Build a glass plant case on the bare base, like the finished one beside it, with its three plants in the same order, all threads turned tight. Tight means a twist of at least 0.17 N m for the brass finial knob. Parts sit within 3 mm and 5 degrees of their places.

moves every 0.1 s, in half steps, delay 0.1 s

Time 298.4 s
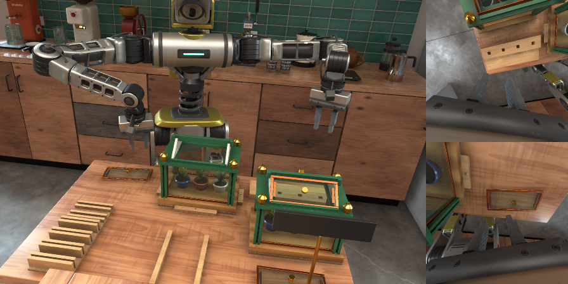C527 R439655531501597525401504488036e373576533 L597615506500600500417500555035e615566576

R451572516505526509500e481518525
R468574511504516505500e499520504
R484560503501508504500e504520494
R494540502e506514492
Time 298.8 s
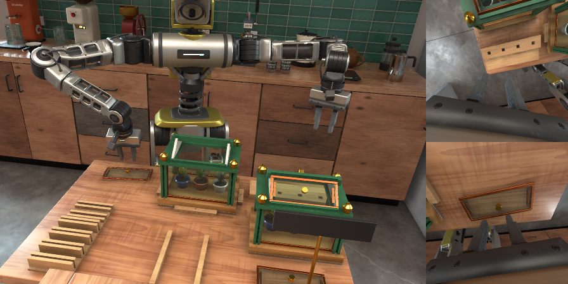C527 R432669534501596528400500502036e371581535 L597615506500600500417500555035e615566576

R500520500e506506492
Re503498495
hold
hold
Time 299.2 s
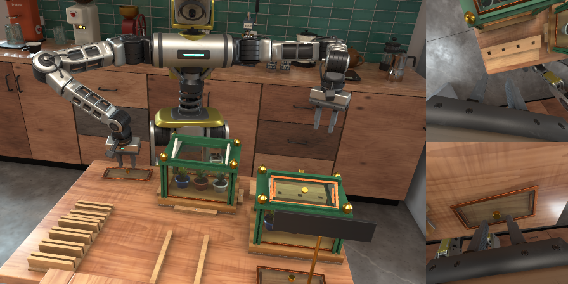C527 R431673534500596527400500502036e372581534 L597615506500600500417500555035e615566576

R500516500e499514503
R499530503499500498500e501524504
R499532503e504522501
R500526500
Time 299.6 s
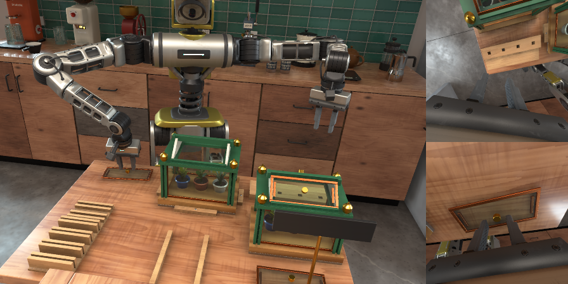C527 R431677534501596527400500502036e372585534 L597615506500600500417500555035e615567576

R500516500
hold
hold
R498500501500500500464
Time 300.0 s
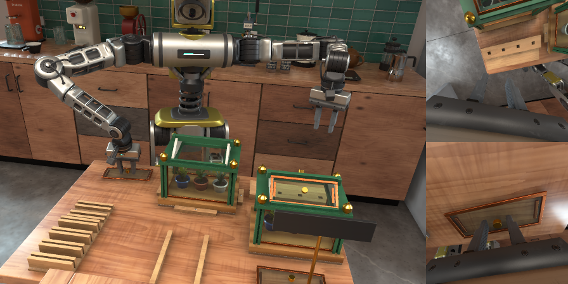C527 R431680534501596527400501502036e373586534 L597615506500600500417500555035e615566576

hold
hold
hold
R500498500
R500484500
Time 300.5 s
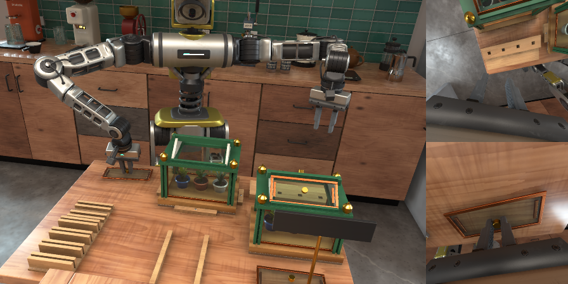C527 R431680534501596527400501502015e373586534 L597615506500600500417500555035e615566576

R502464499
R501440497
R500422494
R500414494
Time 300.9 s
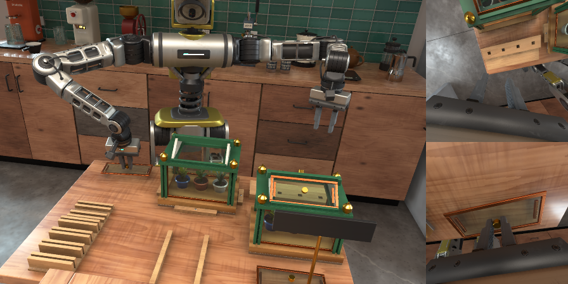C527 R431670534501596527400501502015e369581538 L597615506500600500417500555035e615566576

R502414493
R501414491
R499414492
R499414492
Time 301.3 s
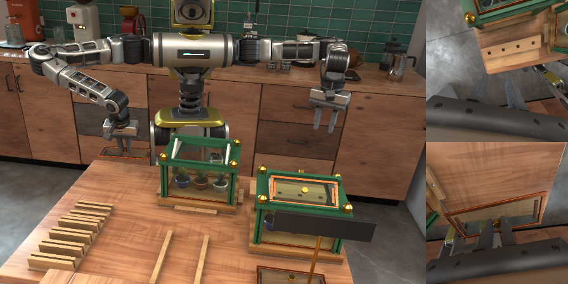C527 R431649532501596527400501502015e366576543 L597615506500600500417500555035e615566576

R504414492e496472508 Le500502500
R513414487498502501500
R522416484496502501500
R543426477490502501500
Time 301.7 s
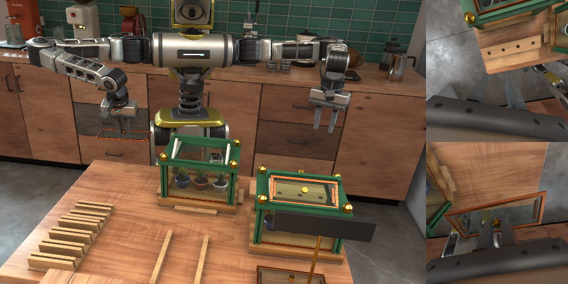C527 R433632530501597526400500503015e366570543 L597615506500600500417500555035e615567576

R564442472484502503500
R583462470479502505500e563458418
R594480473476502504500e581456414
R601488479473504503500e595456418
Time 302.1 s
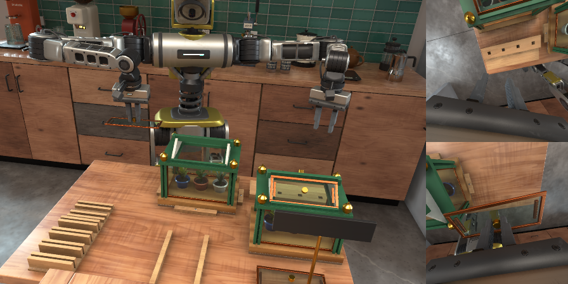C527 R450621523498599511400497505015e380562526 L597615506500600500417500555035e615567576

R602488485471504501500 Le499494498
R604486489469504502500
R604486489469504502500
R602486491472504503500
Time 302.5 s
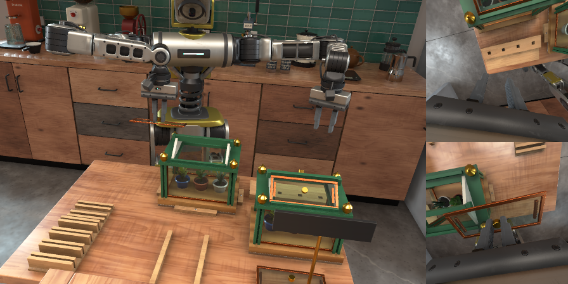C527 R469619520496600491400496508015e405552511 L596615506500600500417500555035e615566576

R601484492472504503500
R601484492471502501500
R599488494471502501500
R582506500475502502500
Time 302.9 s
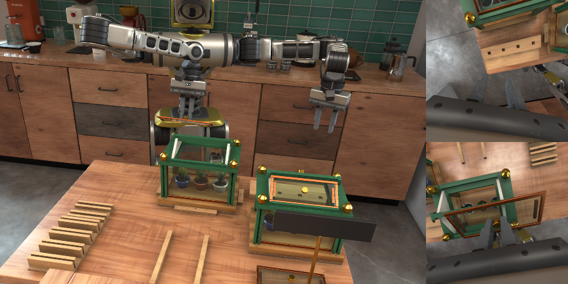C527 R491616518493595470401496512015e434546508 L597615506500600500417500555035e615566576

R563526504481502500500e589498513
R532546506489500499500e557512506
R508556506
R497550505500500500500
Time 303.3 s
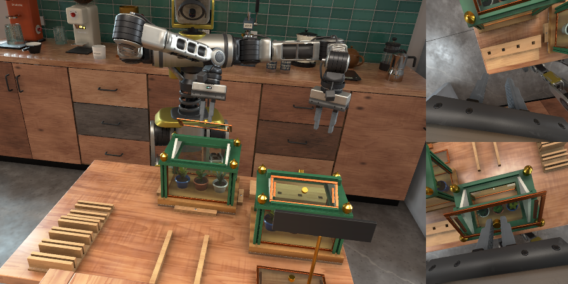C527 R503623519492591459401497513015e448548509 L597615506500600500417500555035e615566576

R498534501
R500516500
hold
hold
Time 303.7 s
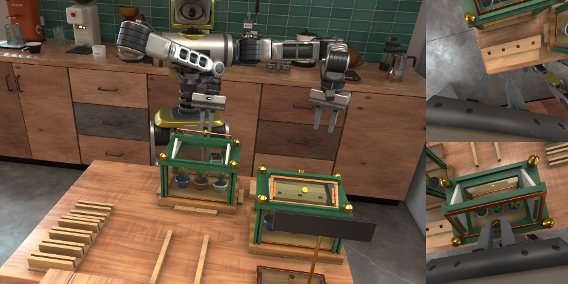C527 R502629519492591459401497513015e449551509 L597615506500600500417500555035e615566576

hold
R498500501
R498504501498500501500
R498508501496500501500
R501510502
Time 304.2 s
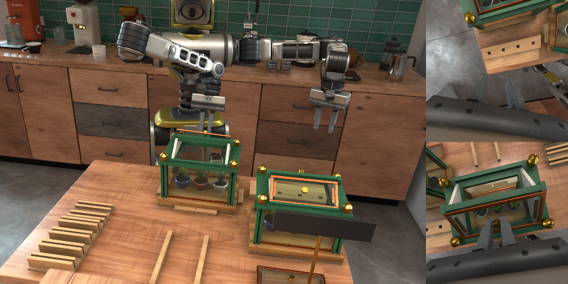C527 R502630519491590458401497513015e450551509 L597615506500600500417500555035e615566576

R501508502
R500508500
R502506499
R504502501
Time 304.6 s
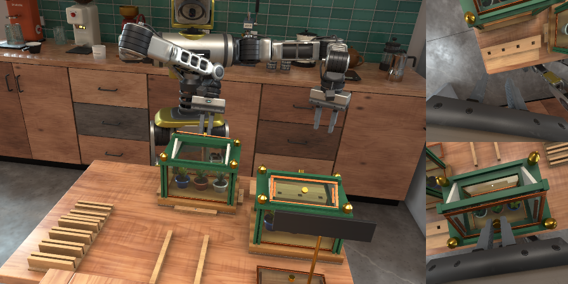C527 R502632519491590458401497513015e451552509 L597615506500600500417500555035e615566576

R504500501499500498500
R502502499
R498504501501500496500
R498504501501500496500
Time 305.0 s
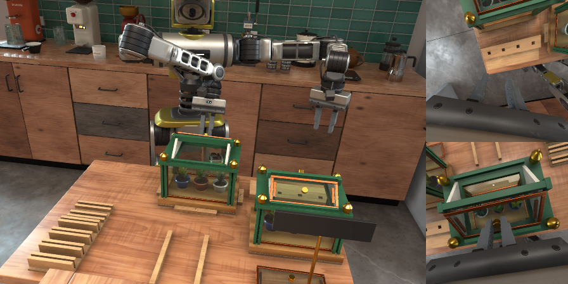C527 R503633519493590458401498513015e451553508 L597615506500600500417500555035e615566576

R500502500503500497500
R499502498508500497500
R499504496511500496500
R497504497512500498500
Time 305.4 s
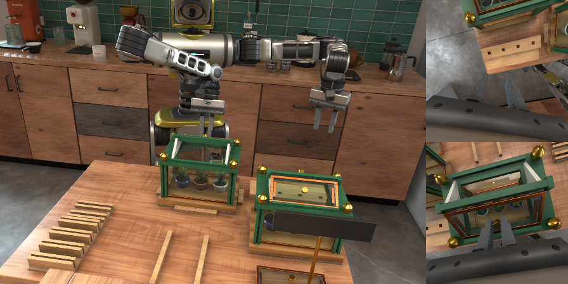C527 R502633519495593463401500513015e447554507 L597615506500600500417500555035e615566576

R499502498510500499500
hold
R500500500500500500500
hold
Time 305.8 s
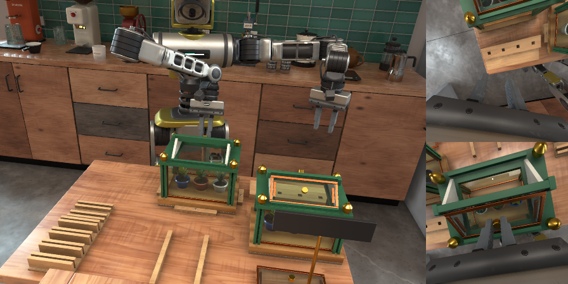C527 R502634519496594467401500513015e445555507 L597615506500600500417500555035e615566576

hold
R500500500500500500517
hold
hold
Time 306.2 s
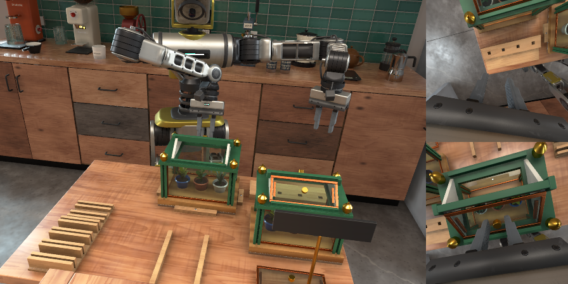C527 R502634519496594467401500513032e445555507 L597615506500600500417500555035e615566576

hold
R500490500
R500472500
R500450500
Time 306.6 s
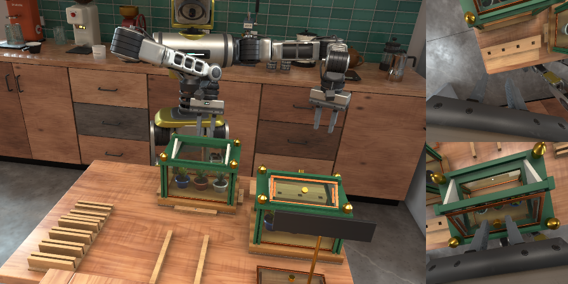C527 R502631519496594467401500513032e445553507 L597615506500600500417500555035e615566576

R498428501
R496414499500502500500
R492408496502504499500
R480414490503510497500e452458514
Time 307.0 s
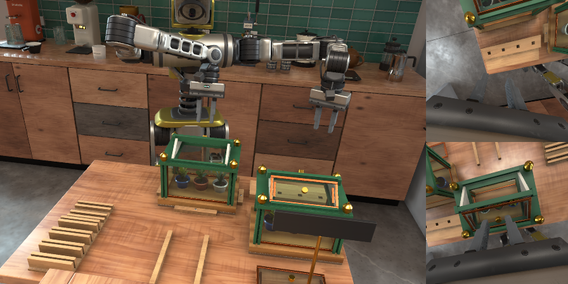C527 R502613519496594467401501514032e439545509 L597615506500600500417500555035e615566576

R458428482506518492500e430468513
R441452475508526491500
R433480470509532491500
R430502468509534491500
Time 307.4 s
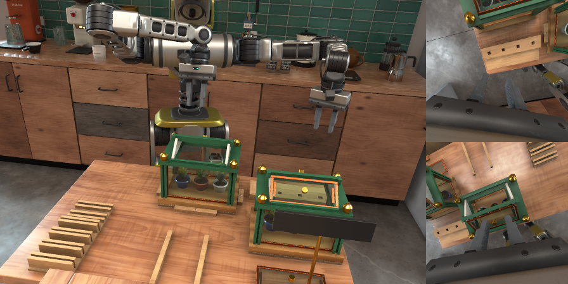C527 R490602514497596473406506532032e422541511 L596615506500600500417500555035e615566576

R429516469511536490500
R427520470511536490500
R427520470510536492500
R429520469510536492500
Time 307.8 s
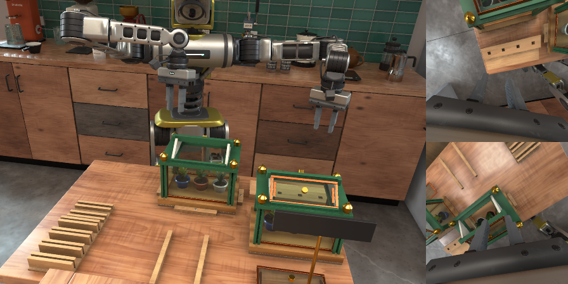C527 R474606507498598481418509557032e404548514 L597615506500600500417500555035e615566576

R429520469511536494500
R426518468511534494500
R426518468509534495500
R427518470509536497500
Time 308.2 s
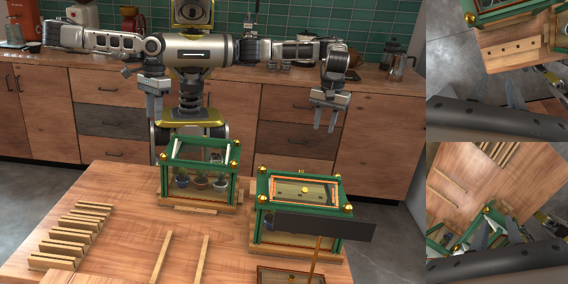C527 R458610501499599490436508577032e388555521 L597615506500600500417500555035e615566576

R429518469511536496500e453518535
R433518470511534496500
R441514473508530497500
R453512480506524500500
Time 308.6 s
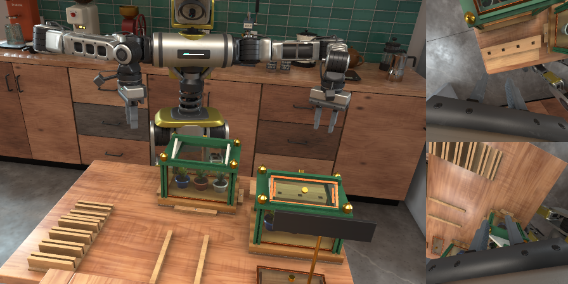C527 R444614494500600498458502591032e379559528 L597615506500600500417500555035e615566576

R468508485504516501500
R483504493503508501500
hold
R498500501
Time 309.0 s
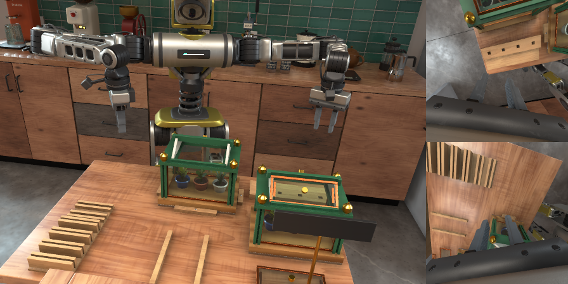C527 R439615493500600500465500594032e377560529 L597615506500600500417500555035e615566576

R500500500500500500500
hold
B500500497
B500500490
B501500479
R498500501 L497500499 B501500467
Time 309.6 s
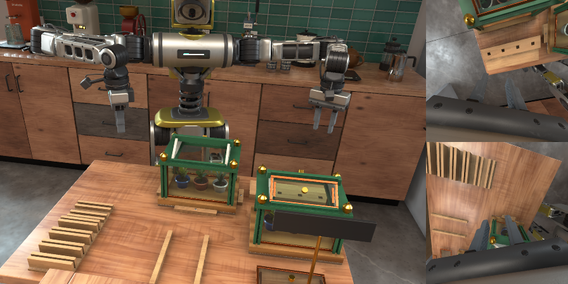C527 R437615494500600500467500594032e375560532 L595615504500600500418500557035e614566572

B501500456
L497500499 B501500447
R498500501 L499498498500502500500 B502500439
L499500498 B502500433
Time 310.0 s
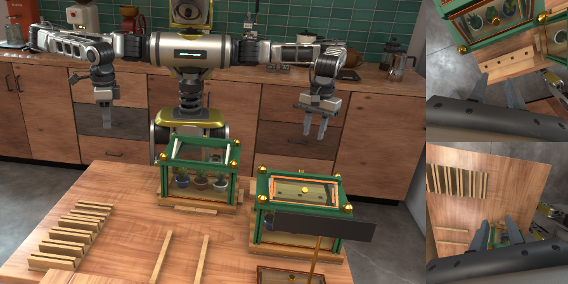C527 R423615501500600500481500598032e366560550 L580615489500600500427500568035e609566552

B502500427
R498500501500502500500 B502500424
B502500422
R500500500 B502500422
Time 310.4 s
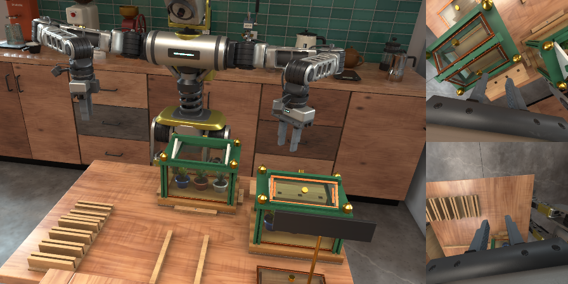C527 R401615519500600500507500600032e359561578 L550615468500600500447500585035e595566524

B502499423
B502499427
B502500432
B502500439
